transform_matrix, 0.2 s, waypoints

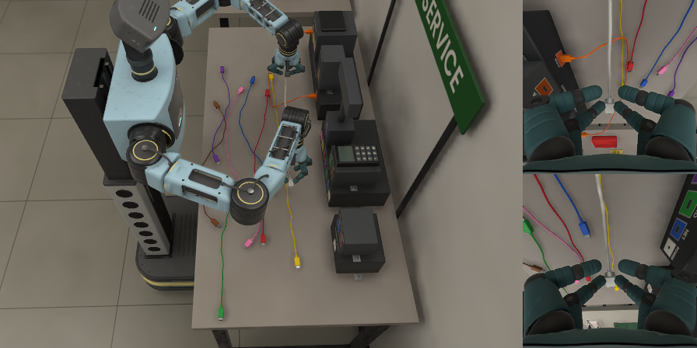R 456 -130 122, -2 -26 -97, 100 -6 0, 17, tips 19 -17 109, 19 17 109, -19 14 130, -19 -13 129. L 461 284 172, 1 26 -97, -100 5 0, 17, tips 19 17 109, 19 -16 109, -19 -14 130, -19 13 129. Base. Camera 338 -836 1270, 2 53 -85, 100 -3 1
right matrix: 0.059 0.998 -0.016 0.456 0.964 -0.061 -0.259 -0.130 -0.260 0.000 -0.966 0.122; gripper: 0.017; thumb: 0.019 -0.017 0.109; index: 0.019 0.017 0.109; middle: -0.019 0.014 0.130; ring: -0.019 -0.013 0.129
left matrix: -0.048 -0.999 0.012 0.461 -0.965 0.049 0.258 0.284 -0.258 0.001 -0.966 0.172; gripper: 0.017; thumb: 0.019 0.017 0.109; index: 0.019 -0.016 0.109; middle: -0.019 -0.014 0.130; ring: -0.019 0.013 0.129
base: 0.000 0.000 0.000

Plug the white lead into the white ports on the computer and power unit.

right matrix: 0.059 0.998 -0.016 0.455 0.964 -0.061 -0.260 -0.131 -0.260 0.000 -0.966 0.121; gripper: 0.018; middle: -0.019 0.000 0.124; ring: -0.019 0.000 0.123
left matrix: -0.047 -0.999 0.012 0.461 -0.965 0.049 0.257 0.283 -0.257 0.001 -0.966 0.172; middle: -0.019 0.000 0.124; ring: -0.019 0.000 0.124
base: 0.004 -0.047 -0.001
